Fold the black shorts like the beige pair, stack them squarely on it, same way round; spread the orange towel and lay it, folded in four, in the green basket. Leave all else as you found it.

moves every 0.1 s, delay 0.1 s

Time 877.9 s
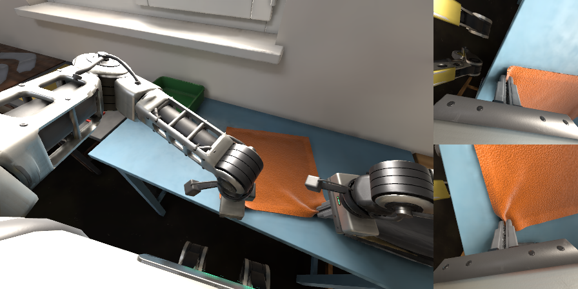C552 R568611280502599512513488598003e626529242 L510611287501599512513487598003e448542318 E514552

R501489503 L500489502502499500500
R501487508502499499500 L501487507502499500500e500489502
R501486511 L501485511e498486502
R501486513 L502485513
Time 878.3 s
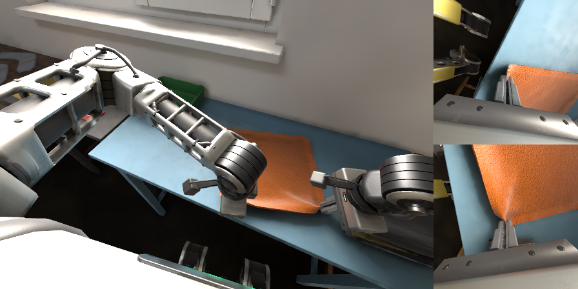C552 R568605282502599515511485598003e627528240 L510606288501599515511485598003e449540318 E514552

R502486513 L502486513
R502487514499500500500 L501487514
R502488514 L501488515
R501488515 L502489515499500500500
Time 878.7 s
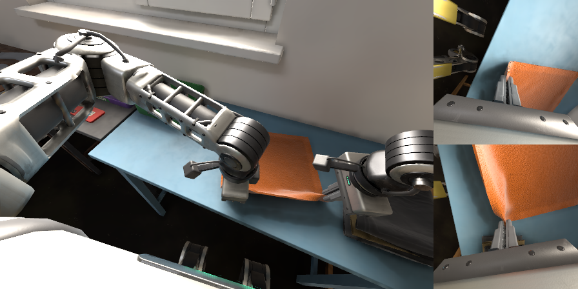C552 R569600288502599514511486598003e626525242 L510600294501599515511485598003e447535319 E514552

R502488515499500500500 L502489515
R502489515 L502489515499499500500
R502490515499500501500 L502489515498499500500
R502490515499500501500 L502490515
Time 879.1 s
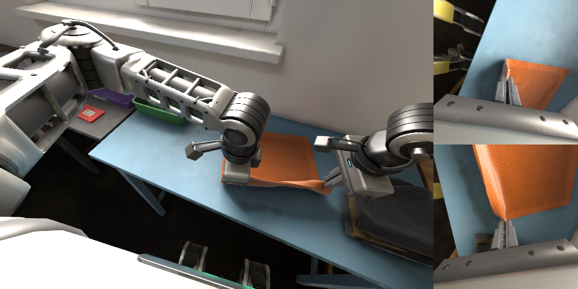C552 R569595294502599513511487599003e625522245 L511595300501599513511487599003e444532319 E514552

R501491515498500500500 L502491515499500500500
R501492514 L501492514499500500500
R502492514499500500500 L501492514498500500500
R502492513499500500500 L502492513
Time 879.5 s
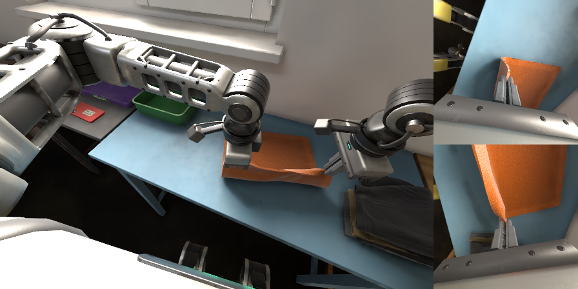C552 R570590301501599511511489599003e623520249 L512591307501599511511489599003e441529319 E514552

R501493512498500500500e495494509 L502493512499500500500
R501494512e495492508 L501494511499500500500
R501495511e496496507 L501495511
R501496510499500500500e497499506 L501495510499499500500
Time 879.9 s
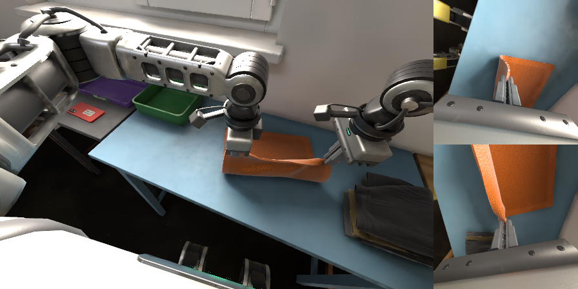C552 R571588306501600509511491599003e621518252 L512588312501600509511491599003e441528319 E514552

R501496508e497498505 L501496509
R501498505 L501498505499500500500
hold
L500500500
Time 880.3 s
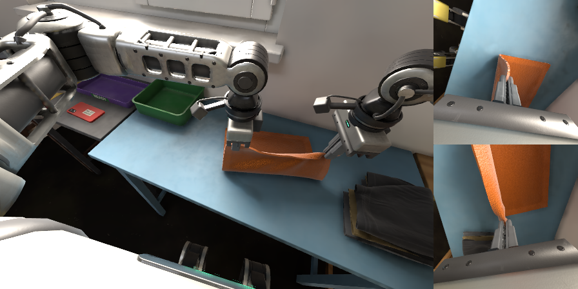C552 R571586308501600508511492599003e620517253 L513587314501600508511492599003e441528319 E514552

hold
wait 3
R500500504499500501500 L500501504
R500501508 L499501509499500500500
R499502511498500500500 L499502513498500500500
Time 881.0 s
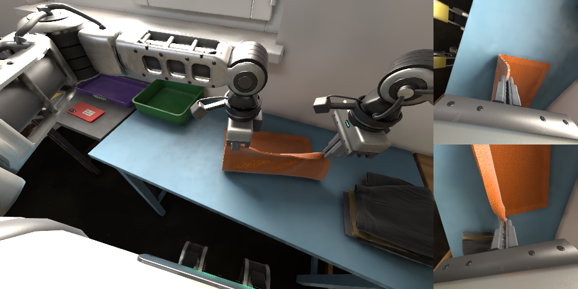C552 R571587309501600508511492599003e620518254 L513587315501600508511492599003e440528319 E514552

R499502511 L499503514498500500500
R499503512498500500500 L499503515
R499504513 L499504516498501501500e500498501
R500505515498501500500 L499505517
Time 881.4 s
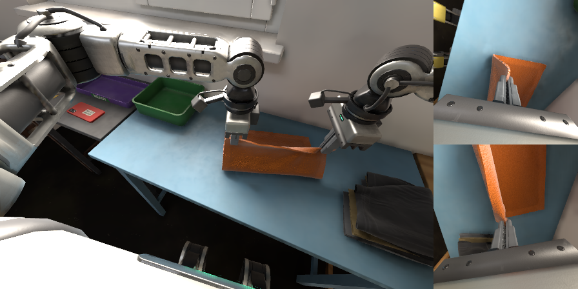C552 R571588314501600505511495599003e617518258 L512588321501600506511494599003e440529319 E514552

R500506516498501500500 L500505517498501500500
R500507515498500501500 L501507517498500500500
R501508515497500501500 L501508517497500500500
R502509516497500501500 L502510517497500500500
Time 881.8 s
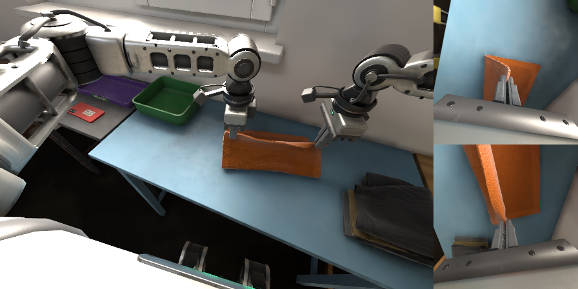C552 R570590320500600502512498599003e614520263 L512591328500600502513498599003e440529319 E514552

R502511517496500500500 L502511517497500500500
R503513517496500500500 L502512516497500501500
R503514516496500500500 L502513516497500501500
R502514515496500501500 L502514515497500500500
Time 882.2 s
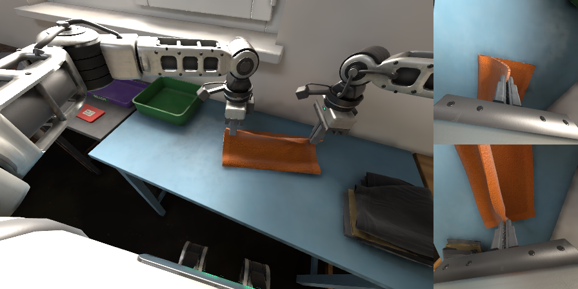C552 R571595327500600497512503599003e609523270 L513595335500600498513502599003e443533319 E514552

R502514515496500501500 L503514515498500500500
R502513515497500500500 L502513515498500501500
R502512514497500500500 L502512514497500501500
R502511513497500500500 L501511513
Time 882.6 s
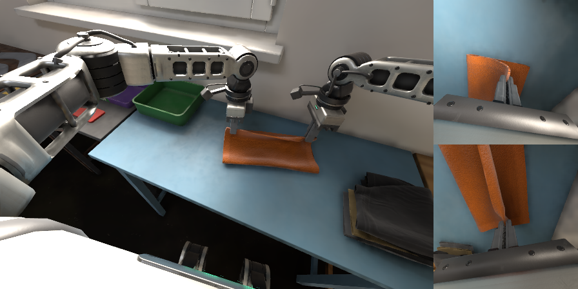C552 R572601334499600491512509599003e603527276 L514601342499600494513507599003e448536318 E514552

R502511512497500500500 L502511511498500500500
R501511511497500500500 L501511510498500500500
R501511509 L501511509498499500500
R501510507498500500500 L501510507498499500500
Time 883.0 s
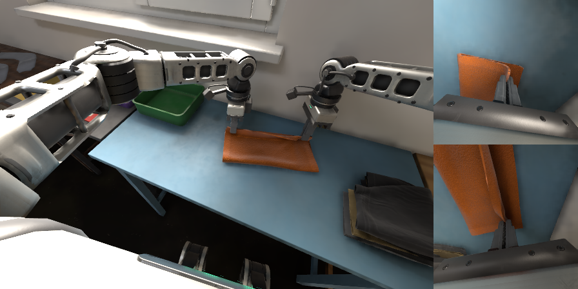C552 R573606339499599487513513598003e596532280 L514606347499599490513510599003e453539318 E514552

R501509505 L501509505
R500505503 L500505503
R500502501 L500502501
hold
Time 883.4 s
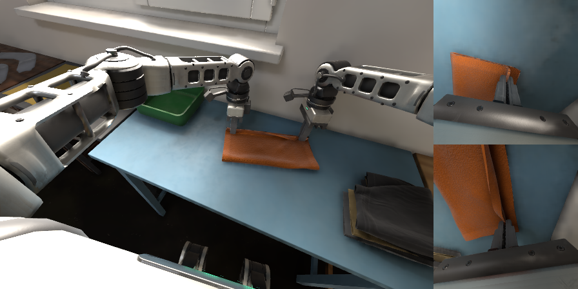C552 R573609341498599485513515598003e592534283 L514609349499599488512512599003e456541317 E514552

R500501500499500501500
hold
hold
R500500500500500500523 L500500500500500500523
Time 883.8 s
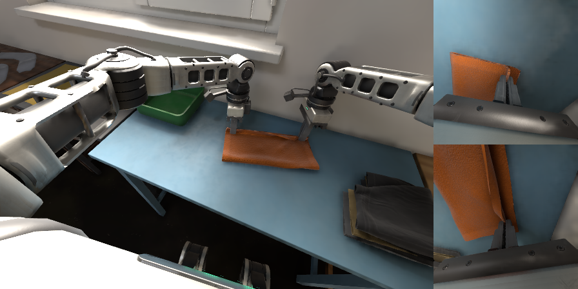C552 R573609341498599484512516598003e592535283 L515610349499599488512512599003e456541317 E514552

hold
hold
hold
hold
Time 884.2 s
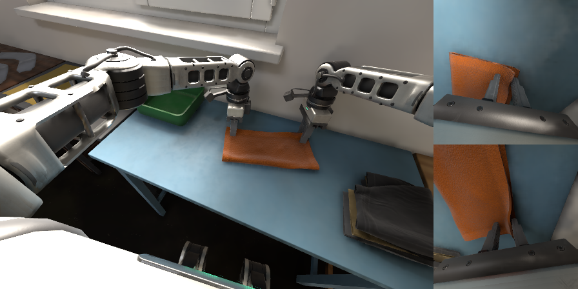C552 R573609341498599484512516598026e592535283 L515610349499599488512512599026e456541317 E514552

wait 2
R500500502501500500500 L500500502
R501501504503500499500 L501501504502501500500
R501501507505500499500 L501501506503501500500
R502501508505500499500 L501500506504500500500
R501500510506500499500 L501499508505500499500
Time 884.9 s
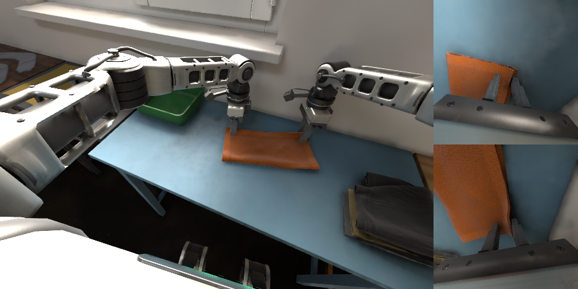C552 R573610343499599488512512599026e592535283 L515610351499600491513510599026e456541317 E514552

R501500511507500499500 L501499509505500499500
R501499510507500499500 L501498508505500499500
R501498510507500499500 L501496507506500499500
R501493509507500499500 L499491506506500499500e494489503
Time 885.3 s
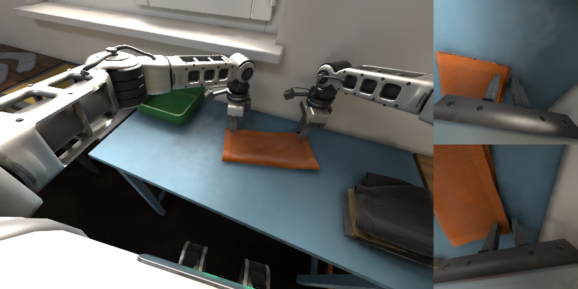C552 R574610347500600497513503599026e593534282 L515609354500600498513502599026e456541317 E514552

R502487507508500499500 L498485506506500499500e492487503
R501483503506499500500 L497482504505500498500
R501483500504497500500 L496483502503500497500
R501485496503496500500 L494485500502500496500
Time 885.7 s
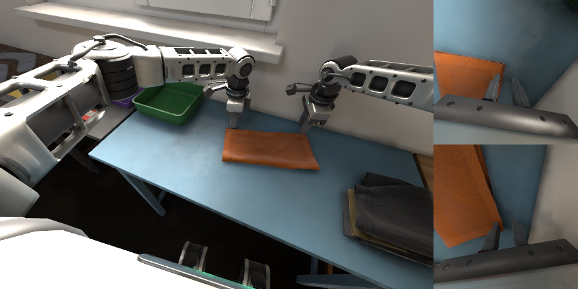C552 R574605350501600508512492599026e597531280 L515604356502600506513494599026e452537318 E514552

R502485493503496500500 L494486498501500496500
R502486491502496500500 L493488496501500496500
R503487490501497500500 L492489496501500496500
R503489489501497500500 L492490496501500497500
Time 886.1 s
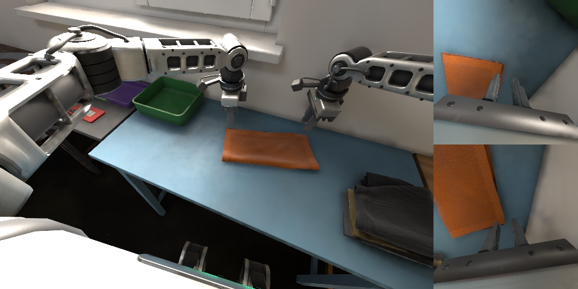C552 R575598348500599512506488599026e602527276 L512598356507599509513490599026e444534319 E514552

R502489490501498500500e510490490 L492492495501500498500
R501493493501498500500e506492494 L495495496501501498500
hold
L500500500500500500500
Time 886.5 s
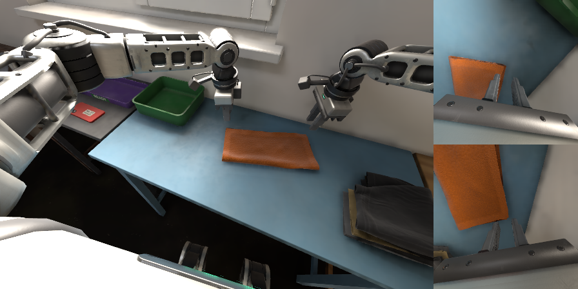C552 R576594344500599514502486599026e606523272 L509594354512599511513488598026e437533318 E514552

R500501500
R500500499500500500518 L500500500500500500528
R500499499500498499500 L497499500500497500500
R501498499500495499500 L493497500500494499500
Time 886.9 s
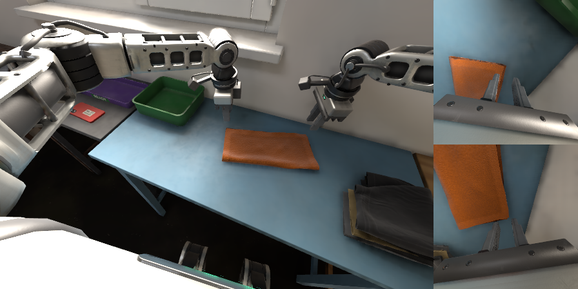C552 R576594343500599514502486599038e606523272 L509594354512599511513488598043e437533318 E514552

R501498498500493499500 L490495500500491499500
R501497497500491499500 L488494499500490499500
R501497496500490499500 L488493499500489498500
R501497496500490499500 L486493499500488498500
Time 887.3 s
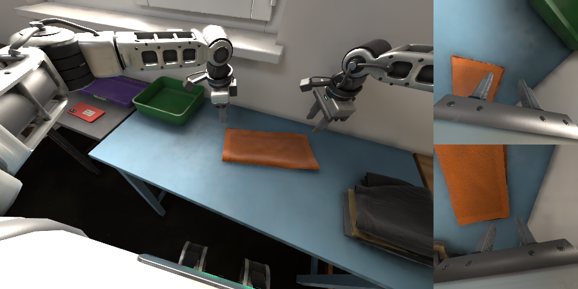C552 R576593342500599514492486599044e607523271 L505592354512599512501488599054e433532317 E514552

R501498496500489498500 L485493498500487498500e485493497
R501498496500488498500 L485493498500486498500
R501498496500487498500 L483493499500485498500
R501498496500487498500 L482494499500484498500
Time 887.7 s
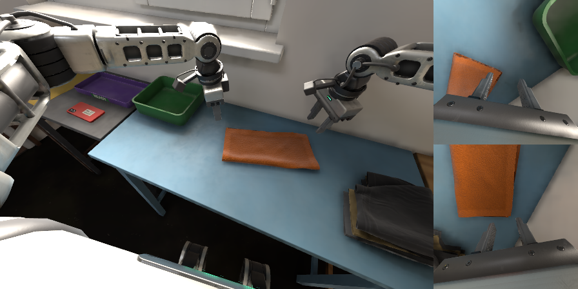C552 R577592341500599514476486596044e608522270 L499589353512598515482488598054e426529316 E514552

R500499495500487498500 L481494498500484498500
R500499495500486498500 L480494498499484497500
R501499495500485498500 L479494498499483497500
R501500495500485498500 L479495498500483498500
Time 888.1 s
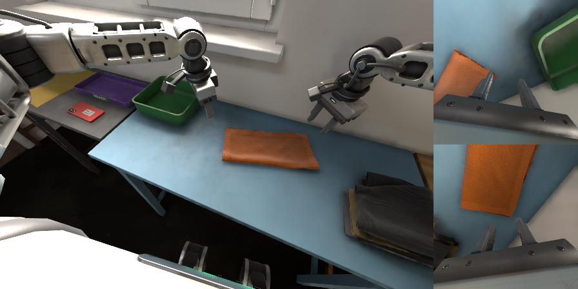C552 R577591339500599514457487589044e610522269 L491586352512598517459489590054e419529313 E514552

R500501495499484499500 L479495498500484498500
R500501495499483500500 L478496497499485498500
R500502495499482500500e502499498 L477497497498485498500
R499503494499482500500 L478497497498485499500
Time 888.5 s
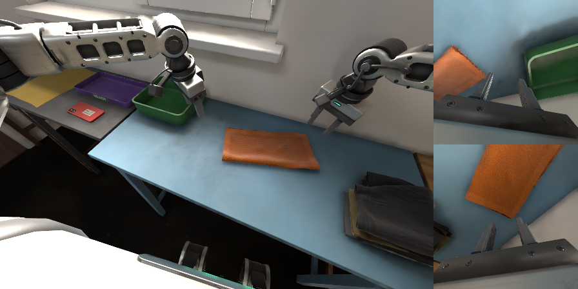C552 R577591337499599514437489577044e611522267 L482584351511597520438491578054e411528309 E514552

R499503494499483499500 L477497497499486499500
R500504494499483499500 L477497497499486499500
R500504495499483500500 L478497498499486498500
R499505495499484500500 L479497498499486498500
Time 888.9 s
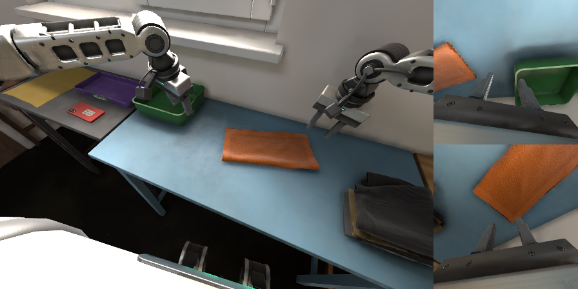C552 R577593334496599512419490558044e612522266 L472583350509598520422494563054e404528305 E514552

R500506496499485500500 L479498497499487499500e487497489
R500506496499485500500 L480498497498488499500e488497490
R500506496499486500500 L481498498499488499500e490497489
R499506496499487499500 L481499497499489499500
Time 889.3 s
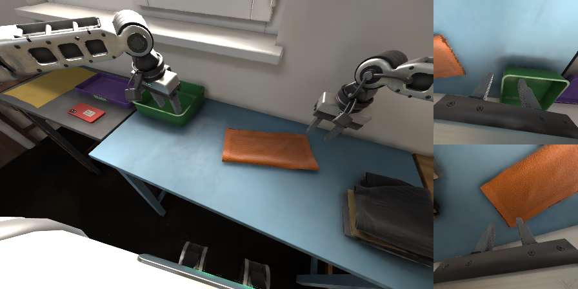C552 R577596332494599509408491537044e613524265 L463583349507598520411497546054e398528300 E514552

R499504496500488499500 L482499497499490499500
R499504496500489500500 L484499498499491499500
R500505497499490500500 L486500499499491499500
R500505497499490500500 L487500499499492499500
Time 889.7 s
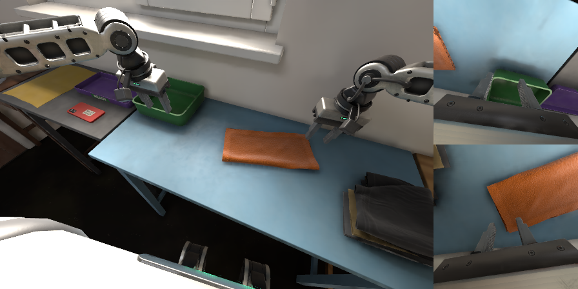C552 R577598331493599507402492520044e613525265 L456582347506598519405499532054e393527296 E514552

R499504498500493500500 L491500499500495500500
L496500499500498500500
hold
hold
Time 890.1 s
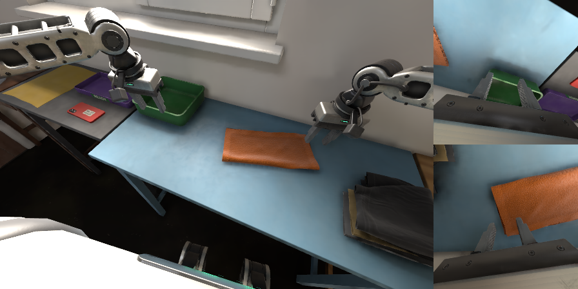C552 R576599330492600506401492510044e613526265 L452582347505598519403500524054e391528293 E514552

R500504500
R500508500499500500500
R500512499
R500513499499500501500
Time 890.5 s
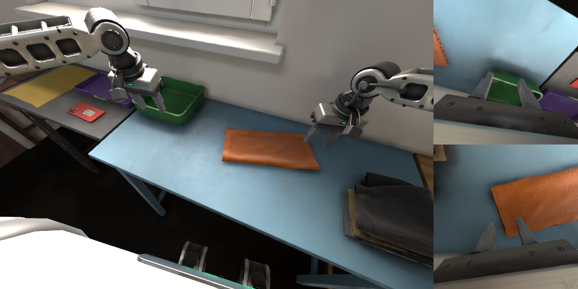C552 R576601330492600505401492510044e613528265 L452582347505598519403500524054e391528293 E514552

R500515499
R500515500
R500514500499500500500
R500513500
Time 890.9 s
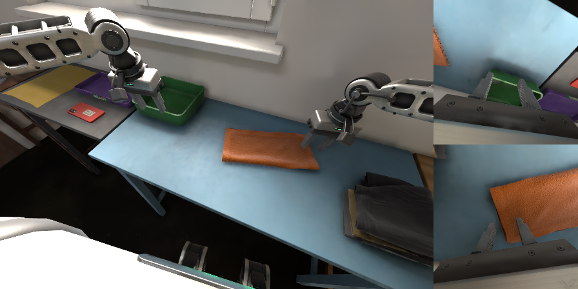C552 R576607329492600504401491510044e612530266 L452582347505598519403500525054e391528293 E514552

R499512500
R500511500
R500506500
hold
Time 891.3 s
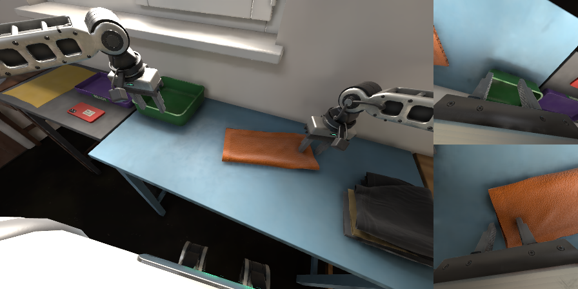C552 R576612329491600504401491510044e611533267 L452582347505598519403500525054e391528293 E514552

hold
R499502500500500500494
R497502500
R496503500500500500494
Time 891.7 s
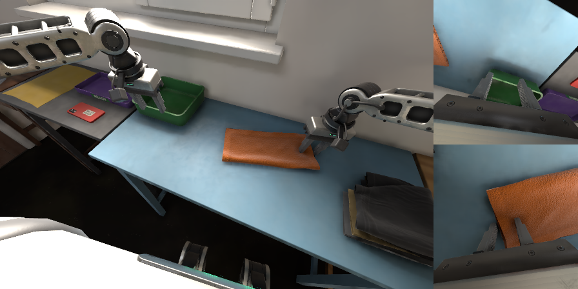C552 R576612330491600504401491510038e612533267 L452582347505598519403500525054e391528293 E514552

R495502500
R496503500500500500494
R495503500
R496503500499500499494
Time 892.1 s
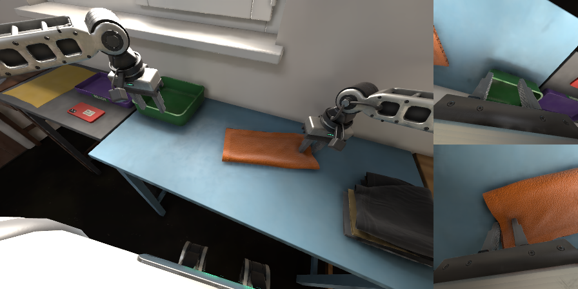C552 R575612330491599504401490510026e611533267 L452582347505598519403500525054e391528293 E514552

hold
R498503499500500500494
R499503499
R500503499500500500495
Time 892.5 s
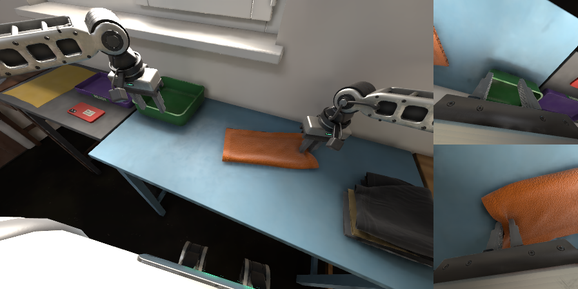C552 R573612330491600504401491510014e611533268 L452582347505598519403500525054e391528293 E514552

hold
R501504499499500499496
hold
hold
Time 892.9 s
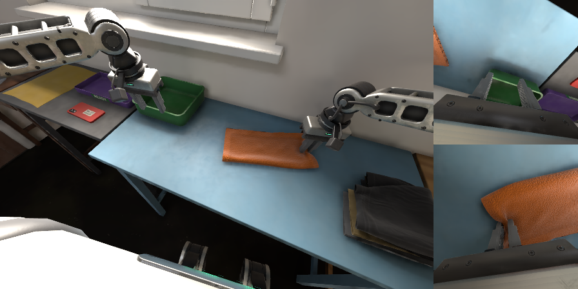C552 R573612330491600504401491510010e611533268 L452582347505598519403500525054e391528293 E514552

hold
R501504499499500500495
R501503499
R500499499500500501500
R499494499500500502500
